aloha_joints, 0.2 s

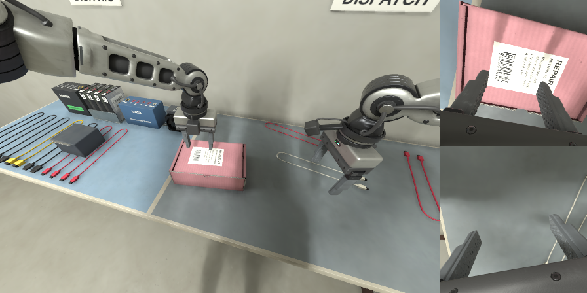R joints 119 66 -124 124 -84 78 -36, 358 -271 151, 0 0 -100, 100 0 0, 90. L joints 110 14 -125 84 -65 65 51, 486 66 130, 0 0 -100, -12 -99 0, 63. Torso joints 458. Base. Head 0 45. Camera 121 0 484, 71 0 -71, 0 -100 0
[1.928, 0.246, -2.181, 1.458, -1.126, 1.130, 0.886, 0.58, 2.082, 1.148, -2.168, 2.158, -1.470, 1.353, -0.629, 0.81, 0.458, 0.000, 0.000, 0.000, -0.002, 0.783]

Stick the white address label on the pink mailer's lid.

[2.005, 0.354, -2.176, 1.544, -1.116, 1.175, 0.856, 0.64, 2.082, 1.148, -2.168, 2.159, -1.470, 1.353, -0.628, 0.81, 0.458, 0.000, 0.000, 0.000, -0.003, 0.783]
